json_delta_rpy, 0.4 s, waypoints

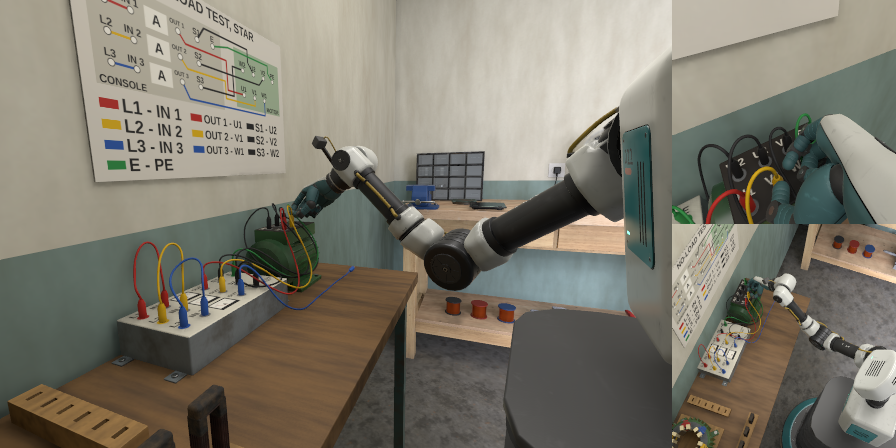R 702 -305 179, 40 53 -75, 79 -61 0, 5, tips 18 32 106, 18 61 107, 7 43 71, -10 41 62, -22 40 56. Base. Camera 176 367 306, 50 -85 -17, -86 -51 -2

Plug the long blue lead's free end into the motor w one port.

{"arm": {"position": {"x": -23.2, "y": -24.3, "z": 12.1}, "rotation": {"roll": -4.1, "pitch": 0.5, "yaw": 2.2}, "grip": 0.09, "thumb": {"thumb_x": 0.0, "thumb_y": -2.7, "thumb_z": 0.4}, "index": {"index_x": -0.3, "index_y": 2.7, "index_z": 0.8}, "middle": {"middle_x": 0.0, "middle_y": 0.0, "middle_z": 4.0}, "ring": {"ring_x": 0.0, "ring_y": 0.1, "ring_z": 3.3}, "little": {"little_x": 0.0, "little_y": 0.0, "little_z": 2.0}}, "base": {"forward": -0.1, "left": 0.1, "turn_left": 0.0}}
